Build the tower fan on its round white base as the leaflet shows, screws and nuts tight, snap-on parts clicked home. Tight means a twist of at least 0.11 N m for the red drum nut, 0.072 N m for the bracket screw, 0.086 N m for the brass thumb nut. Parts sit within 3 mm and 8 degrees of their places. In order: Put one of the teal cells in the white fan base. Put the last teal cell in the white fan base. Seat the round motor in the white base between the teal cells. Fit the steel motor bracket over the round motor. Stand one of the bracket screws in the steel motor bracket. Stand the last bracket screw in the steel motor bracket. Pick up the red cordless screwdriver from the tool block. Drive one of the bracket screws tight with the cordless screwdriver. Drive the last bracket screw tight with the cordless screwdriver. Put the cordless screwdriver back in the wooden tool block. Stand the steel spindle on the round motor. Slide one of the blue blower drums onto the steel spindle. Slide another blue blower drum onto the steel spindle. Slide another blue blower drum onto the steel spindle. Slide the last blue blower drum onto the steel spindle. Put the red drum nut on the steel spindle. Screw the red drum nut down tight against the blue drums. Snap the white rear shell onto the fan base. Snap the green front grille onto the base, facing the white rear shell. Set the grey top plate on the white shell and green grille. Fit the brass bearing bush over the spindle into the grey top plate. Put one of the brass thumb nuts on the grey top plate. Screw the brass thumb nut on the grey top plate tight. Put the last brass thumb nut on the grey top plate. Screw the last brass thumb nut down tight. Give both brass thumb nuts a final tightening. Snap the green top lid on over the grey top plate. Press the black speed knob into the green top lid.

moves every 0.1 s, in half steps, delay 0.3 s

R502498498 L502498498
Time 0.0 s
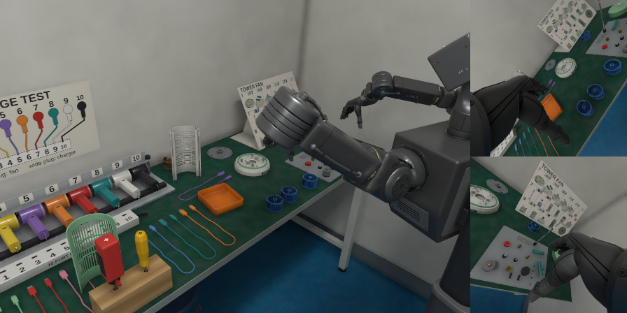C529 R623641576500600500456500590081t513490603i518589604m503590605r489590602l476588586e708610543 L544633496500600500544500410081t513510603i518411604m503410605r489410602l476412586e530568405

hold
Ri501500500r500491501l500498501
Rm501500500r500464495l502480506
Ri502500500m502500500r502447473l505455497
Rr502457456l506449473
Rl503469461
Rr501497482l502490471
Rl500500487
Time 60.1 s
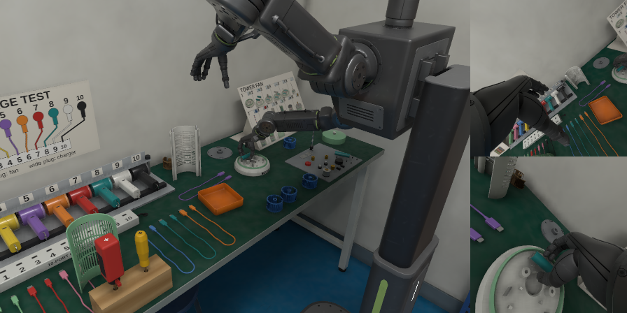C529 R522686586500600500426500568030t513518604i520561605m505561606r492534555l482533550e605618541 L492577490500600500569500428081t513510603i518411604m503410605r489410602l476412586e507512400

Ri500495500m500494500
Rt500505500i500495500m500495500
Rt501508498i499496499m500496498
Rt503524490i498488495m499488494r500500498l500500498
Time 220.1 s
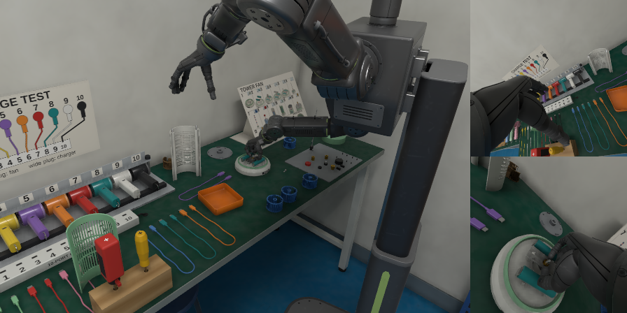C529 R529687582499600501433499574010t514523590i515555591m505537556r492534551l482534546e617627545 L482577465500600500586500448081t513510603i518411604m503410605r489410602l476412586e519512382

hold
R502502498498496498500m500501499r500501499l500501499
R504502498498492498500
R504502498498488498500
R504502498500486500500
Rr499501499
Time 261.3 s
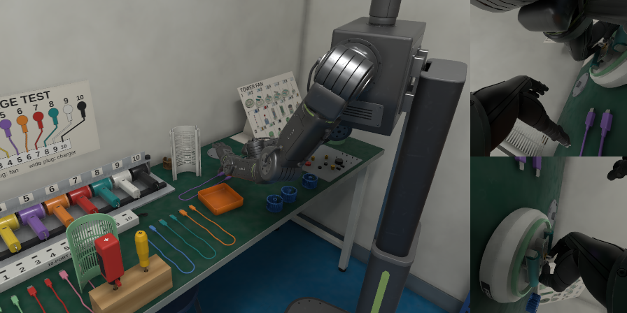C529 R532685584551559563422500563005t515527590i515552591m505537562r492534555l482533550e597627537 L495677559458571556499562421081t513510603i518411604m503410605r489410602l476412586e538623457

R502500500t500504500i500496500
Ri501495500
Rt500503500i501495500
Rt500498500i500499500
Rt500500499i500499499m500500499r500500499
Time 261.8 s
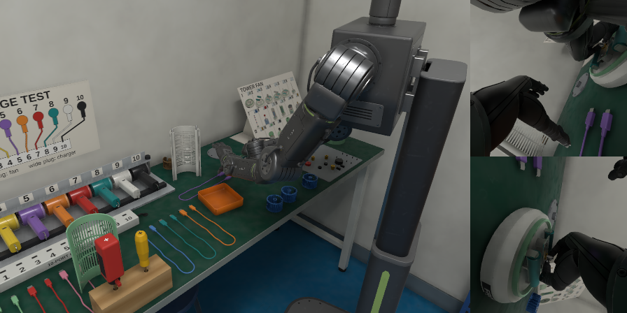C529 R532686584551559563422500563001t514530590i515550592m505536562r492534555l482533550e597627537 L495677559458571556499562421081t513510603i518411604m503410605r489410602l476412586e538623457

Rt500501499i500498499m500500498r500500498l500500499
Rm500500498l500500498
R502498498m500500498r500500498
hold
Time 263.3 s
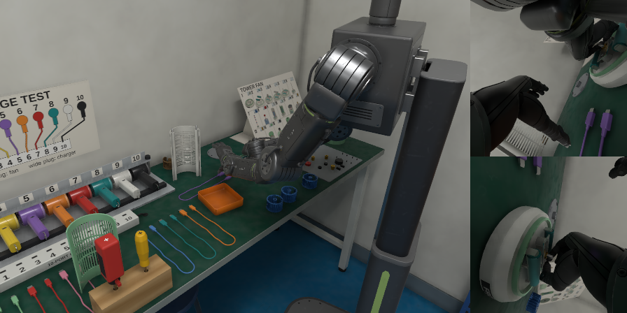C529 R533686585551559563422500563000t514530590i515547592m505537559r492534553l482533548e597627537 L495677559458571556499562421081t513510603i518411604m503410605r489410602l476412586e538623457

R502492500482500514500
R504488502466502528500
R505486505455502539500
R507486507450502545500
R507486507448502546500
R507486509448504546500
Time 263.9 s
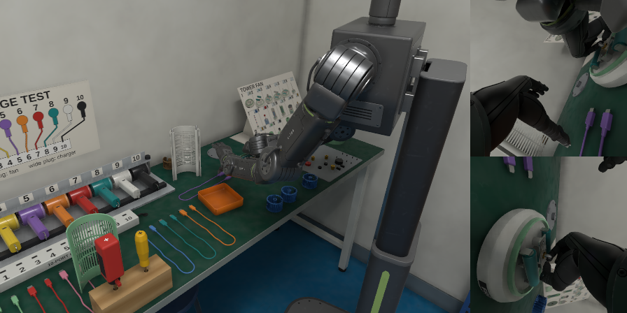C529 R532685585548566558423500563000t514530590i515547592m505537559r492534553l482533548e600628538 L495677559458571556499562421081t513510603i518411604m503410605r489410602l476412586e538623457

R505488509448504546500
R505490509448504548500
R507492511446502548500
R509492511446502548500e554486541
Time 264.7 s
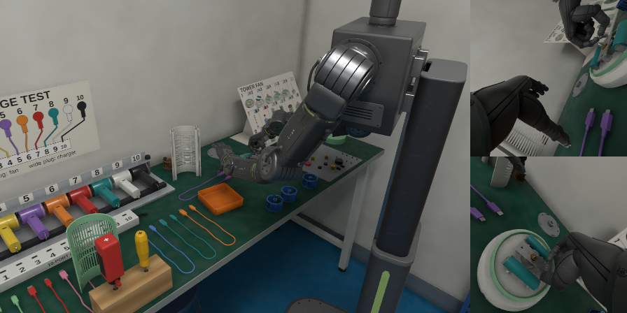C529 R533684586501600501425500566000t514530590i515547592m505537559r492534553l482533548e620628545 L495677559458571556499562421081t513510603i518411604m503410605r489410602l476412586e538623457

R509500509464504532500
R507500507480502520500
R504500500
hold
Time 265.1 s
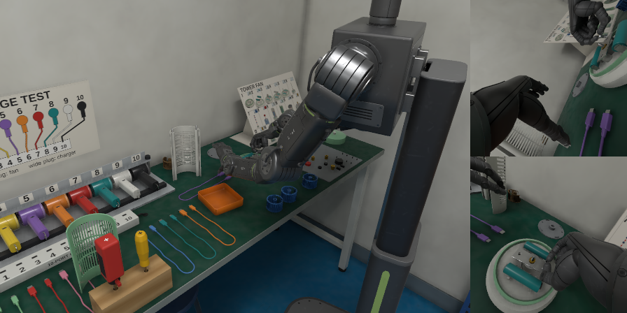C529 R533683587476593473426501567000t514530590i515547591m505537559r492534553l482533548e627624552 L495677560458571556499562421081t513510603i518411604m503410605r489410602l476412586e538623457

hold
hold
hold
R502498496511500507500
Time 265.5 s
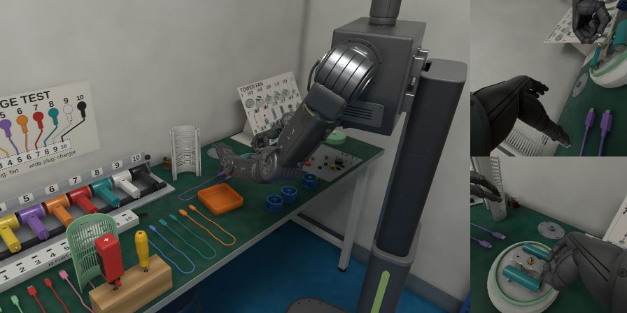C529 R534683587470590468427500568000t514530590i515547592m505537559r492534553l482533548e628622555 L495677560458571556499562421081t513510603i518411604m503410605r489410602l476412586e538623457

R503498494522500515500
R503500492530500520500
R503500492534500522500
R501500492533500524500
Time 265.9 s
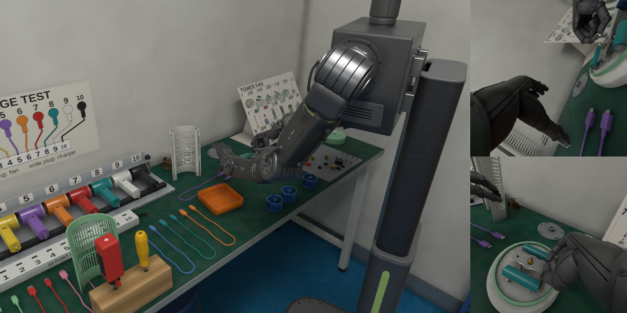C529 R534683587469590470427497568000t514530590i515547592m505537559r492534553l482533548e629623554 L495677560458571556499562421081t513510603i518411604m503410605r489410602l476412586e538623457

R503500492533500524500
R503500494524502517500
hold
hold
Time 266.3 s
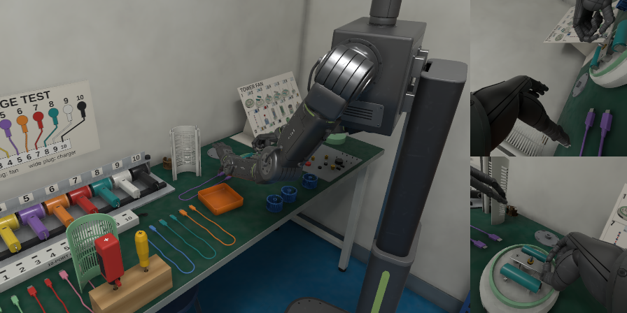C529 R533684587458590486428476565000t514530590i515547592m505537559r492534553l482533548e632624549 L495677559458571556499562421081t513510603i518411604m503410605r489410602l476412586e538623457

hold
hold
hold
hold
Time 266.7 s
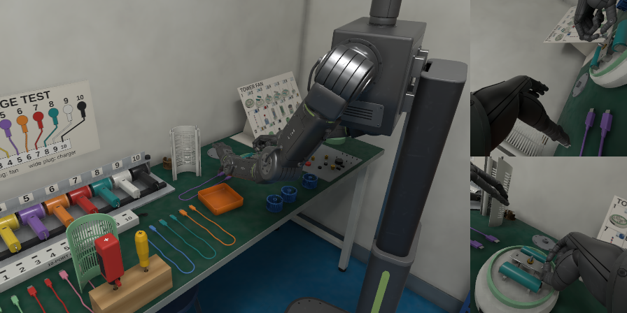C529 R534684587453588494430467563000t514530590i515547592m505537559r492534553l482533548e633625545 L495677560458571556499562421081t513510603i518411604m503410605r489410602l476412586e538623457

hold
R498500496
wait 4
R500496498512498499500
R500494496524498499500
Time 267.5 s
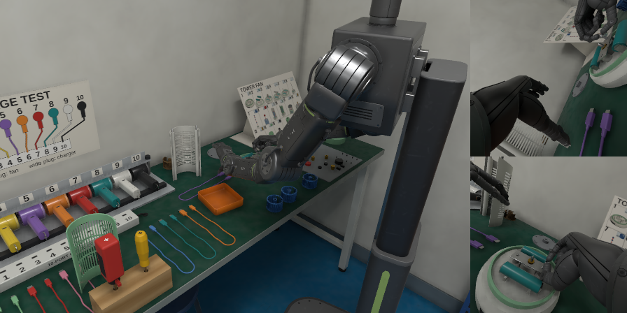C529 R533684587453588494430467563000t514530590i515547592m505537559r492534553l482533548e633626545 L495677560458571556499562421081t513510603i518411604m503410605r489410602l476412586e538623457

R502494496533500496500
R502496496535500496500
R502498496527500497500
hold
hold
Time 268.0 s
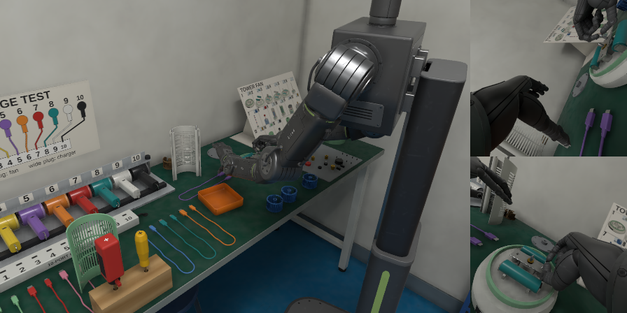C529 R533684587453588502429461559000t514530590i515547592m505537559r492534553l482533548e632627541 L495677560458571556499562421081t513510603i518411604m503410605r489410602l476412586e538623457

R500502498
hold
R500502498
hold
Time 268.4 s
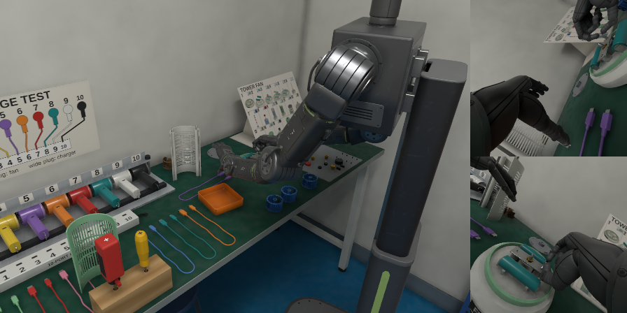C529 R534683587455588512429456555000t514530590i515547592m505537559r492534553l482533548e631628536 L495677559458571556499562421081t513510603i518411604m503410605r489410602l476412586e538623457

R500500498
hold
hold
hold
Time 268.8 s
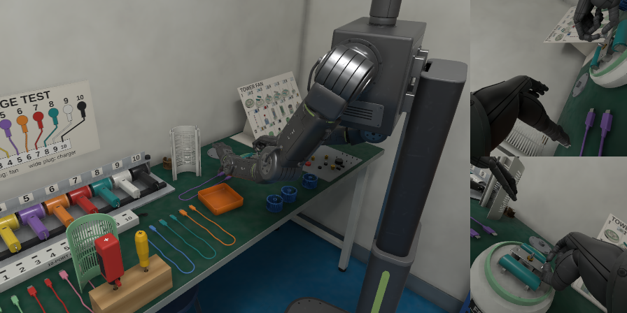C529 R534684587455588513429456555000t514530590i515547592m505537559r492534553l482533548e631628536 L495677560458571556499562421081t513510603i518411604m503410605r489410602l476412586e538623457

hold
R500500498
hold
hold
R500500498
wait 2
R500502496
hold
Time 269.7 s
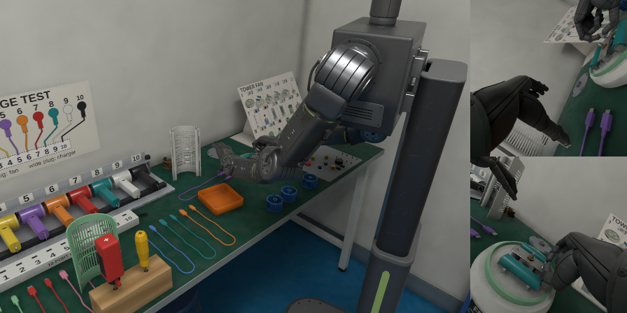C529 R533684587455588513429456555000t514530590i515547592m505537559r492534553l482533548e630629536 L495677560458571556499562421081t513510603i518411604m503410605r489410602l476412586e538623457

R500498498
hold
hold
hold
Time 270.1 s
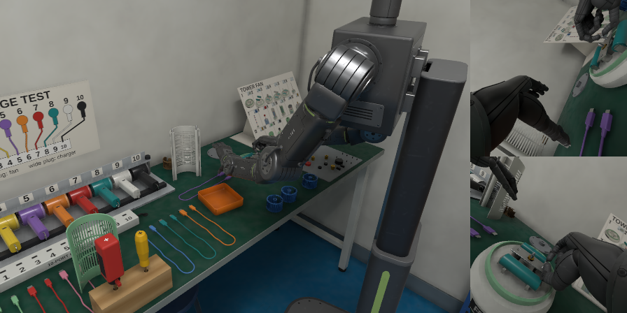C529 R533685587455588513429456555000t514531590i515548592m505537559r492534553l482533548e630629536 L495677559458571556499562421081t513510603i518411604m503410605r489410602l476412586e538623457

hold
hold
R502498496
hold
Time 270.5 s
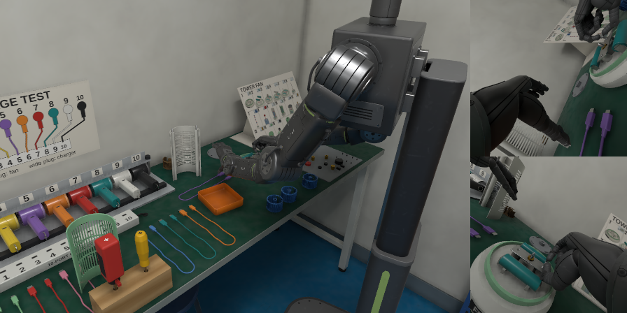C529 R533684587455588513429456555000t514530590i515547592m505537559r492534553l482533548e630629536 L495677560458571556499562421081t513510603i518411604m503410605r489410602l476412586e538623457

hold
R502498498
hold
hold
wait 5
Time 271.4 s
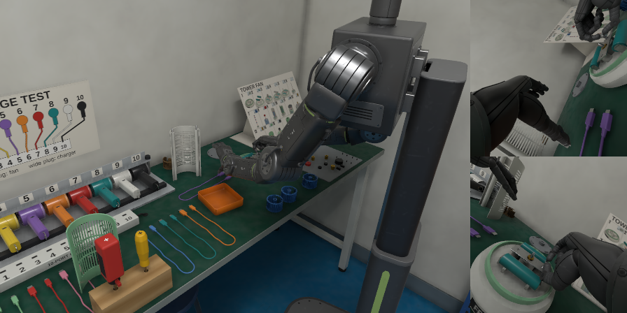C529 R534684587455588513429456555000t514530590i515547592m505537559r492534553l482533548e631628536 L495677560458571556499562421081t513510603i518411604m503410605r489410602l476412586e538623457

R500500498
hold
R500502496
hold
R500498498
hold
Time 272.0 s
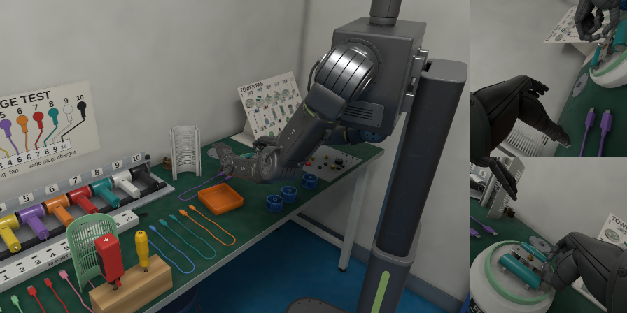C529 R534684587455588513429456555000t514530590i515547592m505537559r492534553l482533548e631628536 L495677559458571556499562421081t513510603i518411604m503410605r489410602l476412586e538623457

hold
hold
hold
hold
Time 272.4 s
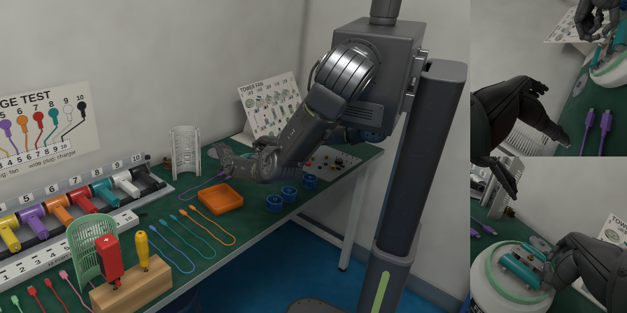C529 R534685587455588513429456555000t514531590i515548592m505537559r492534553l482533548e631628536 L495677560458571556499562421081t513510603i518411604m503410605r489410602l476412586e538623457

hold
R502498496
hold
R500500496
R500500496
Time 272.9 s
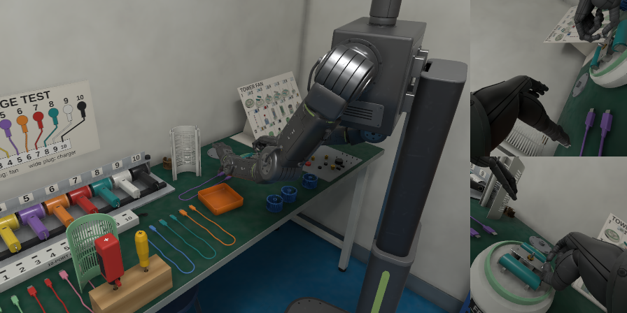C529 R534684587455588513429456555000t514530590i515548592m505537559r492534553l482533548e631628536 L495677560458571556499562421081t513510603i518411604m503410605r489410602l476412586e538623457

hold
hold
hold
hold
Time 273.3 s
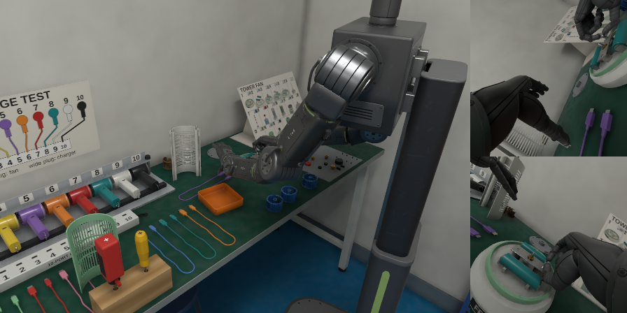C529 R534684587455588513429456555000t514530590i515548592m505537559r492534553l482533548e631628536 L495677559458571556499562421081t513510603i518411604m503410605r489410602l476412586e538623457

hold
R502498498
hold
R500500498
R498498498
hold
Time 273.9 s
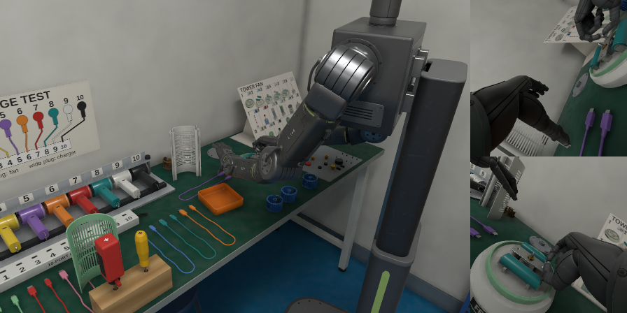C529 R534684587455588513429456555000t514531590i515548592m505537559r492534553l482533548e631628536 L495677560458571556499562421081t513510603i518411604m503410605r489410602l476412586e538623457

hold
hold
R500500496
hold
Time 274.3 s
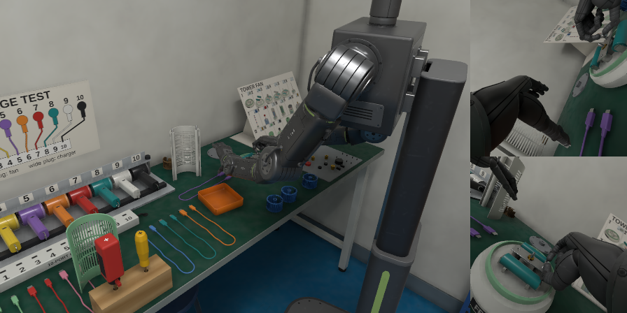C529 R534684587455588513429456555000t514530590i515548592m505537559r492534553l482533548e631628536 L495677559458571556499562421081t513510603i518411604m503410605r489410602l476412586e538623457

hold
R502498498
hold
hold
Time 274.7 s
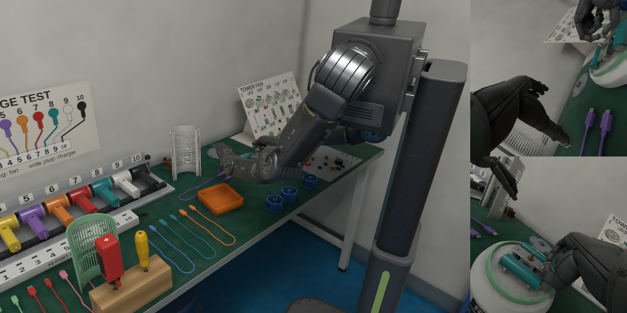C529 R534684587455588513429456555000t514531590i515548592m505537559r492534553l482533548e631629536 L495677560458571556499562421081t513510603i518411604m503410605r489410602l476412586e538623457

hold
hold
hold
hold
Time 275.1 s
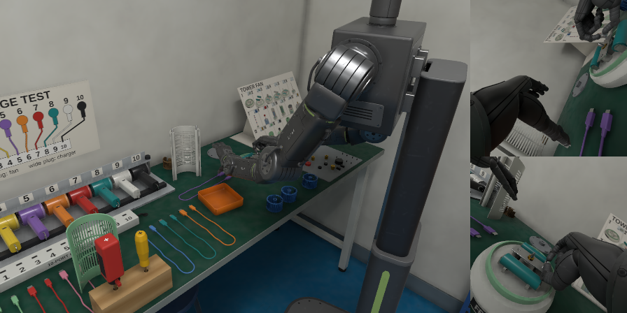C529 R534684587455588512429456555000t514531590i515548592m505537559r492534553l482533548e631628536 L495677560458571556499562421081t513510603i518411604m503410605r489410602l476412586e538623457

R500500498
hold
R498500500
hold
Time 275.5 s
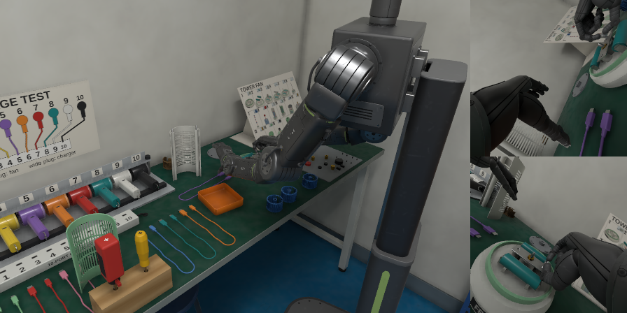C529 R534684587455588513429456555000t514531590i515548592m505537559r492534553l482533548e631628536 L495677559458571556499562421081t513510603i518411604m503410605r489410602l476412586e538623457

hold
hold
R500498498
hold
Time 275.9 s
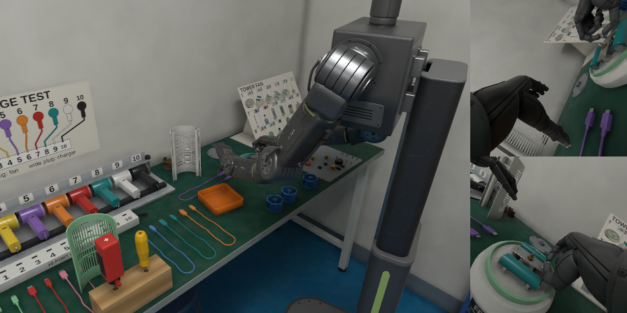C529 R533685587455588513429456555000t514531590i515548592m505537559r492534553l482533548e631628536 L495677559458571556499562421081t513510603i518411604m503410605r489410602l476412586e538623457

hold
hold
hold
R500500498
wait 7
